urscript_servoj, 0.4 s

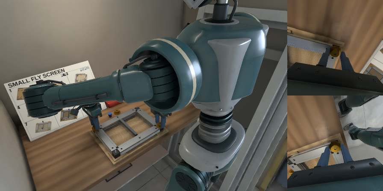R joints 64 13 -107 118 -124 84 35, 233 4 879, 0 0 -100, -97 24 0, 35. L joints 76 45 -105 93 -101 66 -42, 457 231 879, -1 0 -100, 100 -7 -1, 35. Torso joints 498. Base. Camera -208 524 1479, 61 -58 -54, -71 -71 -4
servoj([1.1097, 0.2276, -1.8635, 2.0574, -2.1599, 1.4599, 0.6062]) # right
rq_move(173) # right
servoj([1.3347, 0.7825, -1.8387, 1.6229, -1.7711, 1.1552, -0.7385]) # left
rq_move(174) # left
set_torso([0.498])
set_base([0.000, 0.000, 0.0000])

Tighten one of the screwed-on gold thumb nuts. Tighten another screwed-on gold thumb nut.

servoj([1.2112, 0.1877, -1.9614, 2.0506, -2.1108, 1.3619, 0.0367]) # right
rq_move(213) # right
servoj([1.2919, 0.7847, -1.7874, 1.6138, -1.7939, 1.1739, -0.1164]) # left
rq_move(213) # left
